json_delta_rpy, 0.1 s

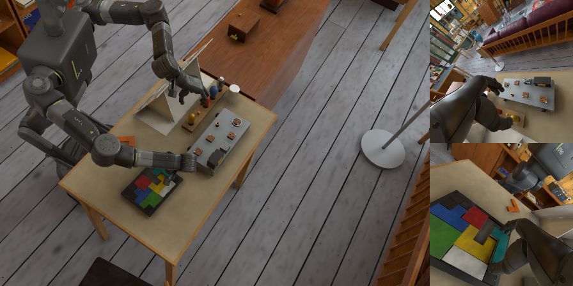R 494 -265 34, -1 0 -100, -91 41 1, 78, tips 15 2 125, 24 96 126, 6 96 125, -10 43 56, -22 42 51. L 554 -70 312, 0 0 -100, -94 -35 0, 61, tips 15 -9 124, 24 -85 125, 6 -85 126, -10 -41 66, -21 -39 59. Base. Camera 708 -929 1495, -2 51 -86, 97 22 10

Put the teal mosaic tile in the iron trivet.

{"right": {"position": {"x": 0.2, "y": -0.2, "z": -0.4}, "rotation": {"roll": -0.2, "pitch": 0.2, "yaw": 0.3}, "grip": 0.66}}
